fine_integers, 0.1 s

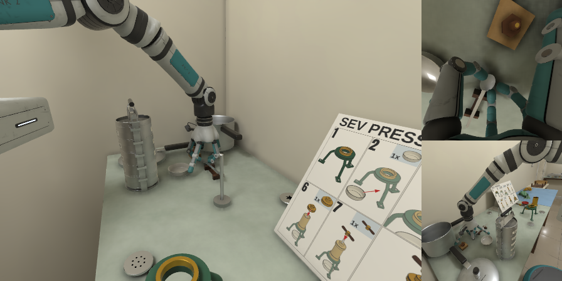R 513 502 13, 0 0 -100, 98 -18 0, 26, tips 0 -25 133, 113 -37 129, 10 14 133, -13 17 132, -113 -37 129. Base. Camera 505 -295 373, 3 94 -33, 100 -4 -2
51298,50210,1312,24091,20151,-43,2594,0,-2509,13282,11268,-3708,12909,989,1365,13270,-1263,1675,13226,-11263,-3654,12941,0,0,0

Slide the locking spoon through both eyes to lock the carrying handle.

51290,50206,1318,24092,20150,-45,2366,0,-2618,13271,11199,-3665,12894,689,965,13270,-1325,1716,13216,-11232,-3669,12875,3,5,0
